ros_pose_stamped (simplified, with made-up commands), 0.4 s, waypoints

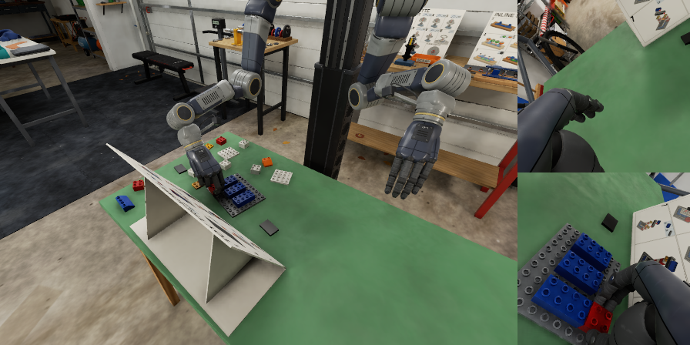R 509 -80 31, -1 0 -100, 20 98 0, 26, tips 15 25 124, 24 66 125, 6 66 125, -10 43 56, -22 42 51. L 289 371 164, 0 0 -100, -99 -11 0, 96, tips 15 12 123, 21 -106 124, 4 -106 125, -13 -107 122, -28 -104 102. Base. Camera 855 416 563, -58 -51 -63, -65 76 -2
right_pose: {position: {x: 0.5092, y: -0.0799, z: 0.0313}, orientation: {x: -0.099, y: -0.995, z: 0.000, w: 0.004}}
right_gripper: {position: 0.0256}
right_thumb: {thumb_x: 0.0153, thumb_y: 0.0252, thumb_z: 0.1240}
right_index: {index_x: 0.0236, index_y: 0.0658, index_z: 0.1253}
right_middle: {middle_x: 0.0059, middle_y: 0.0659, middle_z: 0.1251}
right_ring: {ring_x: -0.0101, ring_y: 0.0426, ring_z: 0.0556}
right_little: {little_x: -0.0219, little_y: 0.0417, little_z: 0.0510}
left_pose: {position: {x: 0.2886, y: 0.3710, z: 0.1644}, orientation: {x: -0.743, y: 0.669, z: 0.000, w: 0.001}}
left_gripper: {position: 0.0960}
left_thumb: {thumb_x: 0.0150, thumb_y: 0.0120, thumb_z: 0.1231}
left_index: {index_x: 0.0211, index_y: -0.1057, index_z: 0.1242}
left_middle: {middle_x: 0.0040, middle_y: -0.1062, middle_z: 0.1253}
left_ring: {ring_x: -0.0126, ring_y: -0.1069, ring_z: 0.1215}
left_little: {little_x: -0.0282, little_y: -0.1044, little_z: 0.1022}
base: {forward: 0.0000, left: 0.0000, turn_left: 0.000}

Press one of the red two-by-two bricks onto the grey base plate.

right_pose: {position: {x: 0.5052, y: -0.0809, z: 0.0197}, orientation: {x: -0.099, y: -0.995, z: 0.004, w: 0.004}}
right_gripper: {position: 0.0105}
right_thumb: {thumb_x: 0.0183, thumb_y: 0.0592, thumb_z: 0.1110}
right_index: {index_x: 0.0217, index_y: 0.0491, index_z: 0.1194}
right_middle: {middle_x: 0.0051, middle_y: 0.0511, middle_z: 0.1184}
right_ring: {ring_x: -0.0106, ring_y: 0.0421, ring_z: 0.0560}
right_little: {little_x: -0.0215, little_y: 0.0415, little_z: 0.0512}
left_pose: {position: {x: 0.2884, y: 0.3709, z: 0.1646}, orientation: {x: -0.744, y: 0.669, z: 0.000, w: 0.001}}
